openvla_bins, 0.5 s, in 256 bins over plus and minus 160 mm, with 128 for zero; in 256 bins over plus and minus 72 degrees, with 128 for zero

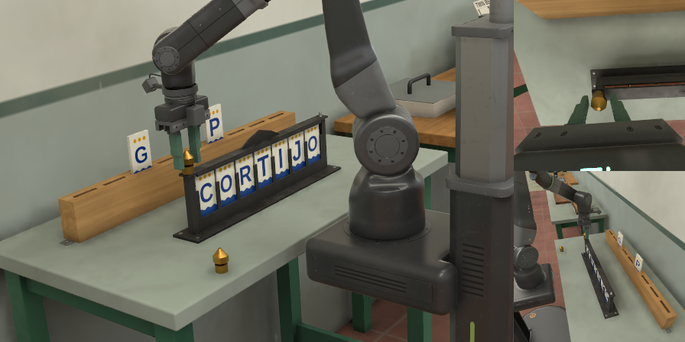R -138 -22 1699, 7 94 32, 59 -30 75, 40. Base. Camera 671, -7 -95 -32

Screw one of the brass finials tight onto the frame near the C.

127 128 128 129 137 131 0 128 128 128
